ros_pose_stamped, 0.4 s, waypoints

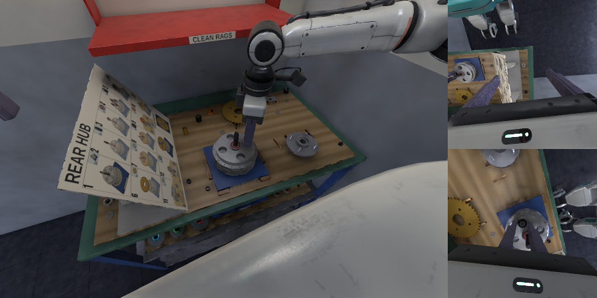R 419 -235 125, 0 0 -100, -82 57 0, 31. L 386 212 382, 0 0 -100, 0 100 0, 128. Base. Head -24 52. Camera 139 -30 501, 57 -25 -79, -40 -92 0
right_pose: {position: {x: 0.4186, y: -0.2352, z: 0.1253}, orientation: {x: -0.466, y: 0.885, z: 0.001, w: 0.001}}
right_gripper: {position: 0.0311}
left_pose: {position: {x: 0.3861, y: 0.2118, z: 0.3820}, orientation: {x: -0.001, y: 1.000, z: 0.000, w: 0.000}}
left_gripper: {position: 0.1280}
base: {forward: 0.0000, left: 0.0000, turn_left: 0.000}
head: {pan: -0.415, tilt: 0.904}

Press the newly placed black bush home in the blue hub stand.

right_pose: {position: {x: 0.4183, y: -0.2359, z: 0.1285}, orientation: {x: -0.466, y: 0.885, z: 0.001, w: 0.000}}
right_gripper: {position: 0.0121}
left_pose: {position: {x: 0.3862, y: 0.2117, z: 0.3820}, orientation: {x: -0.001, y: 1.000, z: 0.000, w: 0.000}}
base: {forward: -0.0001, left: 0.0000, turn_left: 0.000}
head: {pan: -0.413, tilt: 0.904}
